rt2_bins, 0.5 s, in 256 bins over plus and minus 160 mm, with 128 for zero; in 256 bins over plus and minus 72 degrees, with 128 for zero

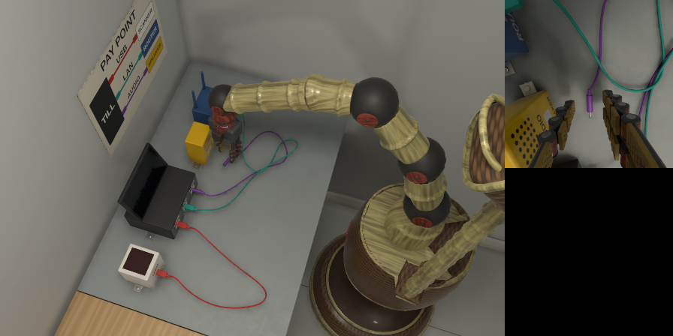R 646 46 61, 1 0 -100, -98 17 -1, 40. Camera 234 709 1408, 21 -42 -88, -90 -43 -1

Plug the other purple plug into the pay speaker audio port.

0 128 129 100 128 128 128 218
